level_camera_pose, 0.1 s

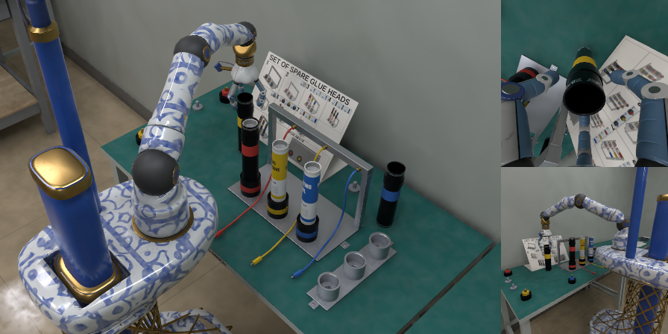R -24 1191 1619, 0 100 0, 71 0 70, 79, tips 0 -47 146, 41 24 147, -41 24 147. Base. Camera 2132, 0 68 73, 100 0 0
R494798655500600500571500570079t500500500i500500500m500500500 B500500500

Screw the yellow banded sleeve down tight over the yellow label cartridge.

R494804654500600500571500570070t500505500i496497500m504497500
